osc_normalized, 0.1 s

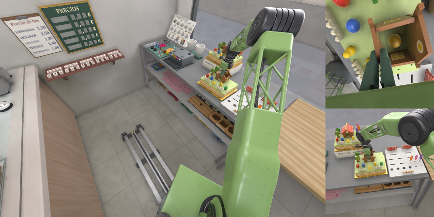R 1022 190 106, 0 0 -100, 89 -45 0, 6. Camera 5 230 761, 54 29 -79, 47 -88 0

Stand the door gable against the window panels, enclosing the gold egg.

[0.000, 0.000, 0.000, 0.000, 0.000, 0.000, 0.93]
